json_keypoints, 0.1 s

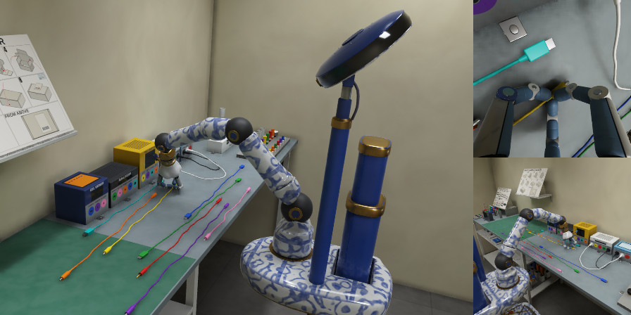R 602 -125 806, 4 -43 -90, -83 -52 22, 7, tips 0 -11 132, 10 6 130, -10 6 133. Base. Camera -179 1466 1573, 29 -90 -33, -94 -33 8
{"arm": {"points": [598.1, -73.0, 913.9, 613.4, -118.2, 803.0, 591.3, -132.0, 808.8], "thumb": [0.0, -10.6, 132.4], "index": [9.9, 5.6, 130.2], "middle": [-10.1, 6.5, 132.9]}, "base": [0.0, 0.0, 0.000]}

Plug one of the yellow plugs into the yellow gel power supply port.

{"arm": {"points": [597.8, -73.3, 916.7, 610.3, -120.2, 806.5, 593.7, -130.5, 810.8], "thumb": [0.0, -8.6, 131.2], "index": [10.2, 5.7, 130.9], "middle": [-6.1, 2.9, 129.9]}, "base": [0.0, 0.1, 0.000]}
